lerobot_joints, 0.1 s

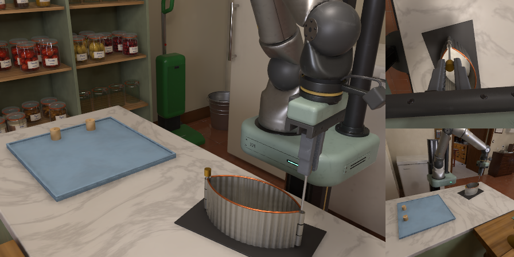R joints 5 29 61 107 -30 62 -28, 389 307 173, 1 -3 -100, 99 11 1, 13. Torso joints 447. Camera 908 623 484, -59 -70 -39, -77 64 1
{"j1.pos": 4.9, "j2.pos": 28.8, "j3.pos": 60.7, "j4.pos": 107.1, "j5.pos": -30.0, "j6.pos": 62.4, "j7.pos": -28.2, "grip.pos": 12, "t1.pos": 446.6}

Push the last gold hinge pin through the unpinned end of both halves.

{"j1.pos": 4.5, "j2.pos": 29.2, "j3.pos": 60.1, "j4.pos": 107.6, "j5.pos": -30.6, "j6.pos": 61.6, "j7.pos": -27.7, "grip.pos": 8, "t1.pos": 446.6}
